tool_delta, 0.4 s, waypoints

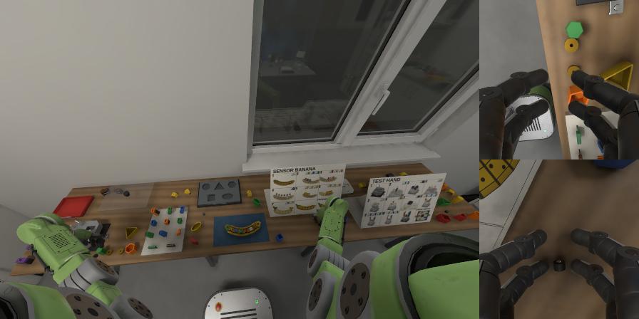R 466 897 363, 16 98 12, 60 0 -80, 23, tips 18 -19 147, 18 19 147, -18 20 147, -18 -19 147. L -628 771 189, 0 100 0, 6 0 100, 22, tips 18 19 147, 18 -19 147, -18 -19 147, -18 19 147. Base. Camera 917, 0 73 69, 100 0 0

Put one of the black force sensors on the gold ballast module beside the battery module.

R500500500500500500489t500506500i500495500m500494500r500506500 L500500500t500500500i500500500m500500500r500500500 B500500500
